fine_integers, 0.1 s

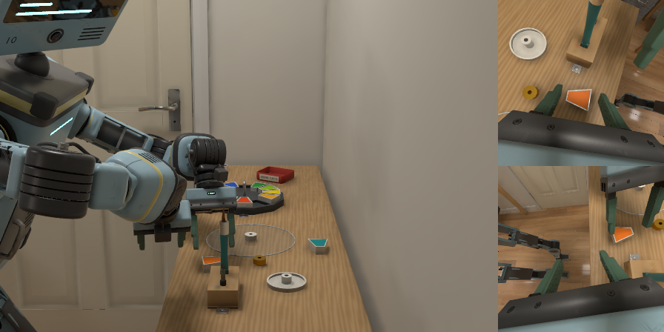R 377 -88 98, -11 63 -77, 98 19 1, 68. L 480 2 62, 9 -52 -85, -99 -15 -1, 68. Base. Camera 574 -1438 621, -1 97 -26, 100 1 0
37702,-8798,9837,-16217,-19654,-5937,6786,48007,211,6209,20583,-17770,5994,6777,0,0,0

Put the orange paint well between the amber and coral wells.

37701,-8791,9839,-16217,-19653,-5938,6786,48022,331,5860,20582,-17767,5990,6777,3,-8,-1
